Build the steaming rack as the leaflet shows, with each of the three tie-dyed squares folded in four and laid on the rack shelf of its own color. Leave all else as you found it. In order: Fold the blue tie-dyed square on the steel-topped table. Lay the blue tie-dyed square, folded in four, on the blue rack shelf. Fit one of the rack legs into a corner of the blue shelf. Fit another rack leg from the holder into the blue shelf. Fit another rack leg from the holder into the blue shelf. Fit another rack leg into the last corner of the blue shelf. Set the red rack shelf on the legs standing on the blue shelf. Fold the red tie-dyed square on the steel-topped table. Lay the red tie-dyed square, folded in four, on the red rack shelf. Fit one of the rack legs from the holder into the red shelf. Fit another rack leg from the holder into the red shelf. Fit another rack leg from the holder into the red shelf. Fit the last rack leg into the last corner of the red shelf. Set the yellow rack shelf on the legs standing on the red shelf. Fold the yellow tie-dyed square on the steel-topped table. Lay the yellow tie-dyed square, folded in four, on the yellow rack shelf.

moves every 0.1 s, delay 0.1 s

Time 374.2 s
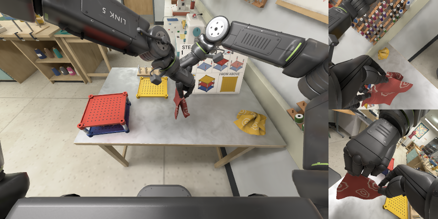C552 R517576346499599490400499502000t511533604i516544606m505538553r491536547l482535543e593537300 L517576327500600505400500500000t511464605i513451606m506462552r491464547l482465543e440496290 E500552

R501497499 L501497499
hold
hold
hold
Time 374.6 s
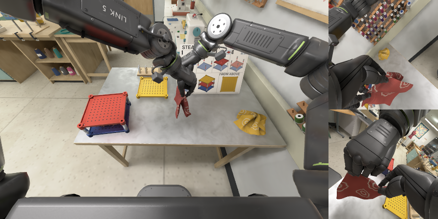C552 R518575346499599490400500502000t511533604i516544606m505538553r491536547l482535543e593536300 L518575327500600505400500500000t511464605i513451606m506462552r491464547l482465543e440496290 E500552

hold
B500501501
B502508504
B505520508
B508534513
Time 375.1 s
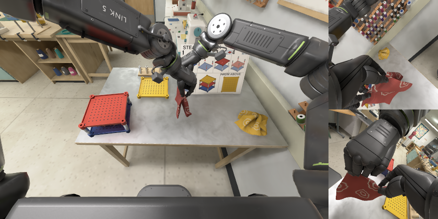C552 R518575346499599490400499502000t511533604i516544606m505538553r491536547l482535543e593536300 L517575327499600505400499500000t511464605i513451606m506462552r491464547l482465543e440496291 E500552

B510546519
B512554522
B513557523
B513557523
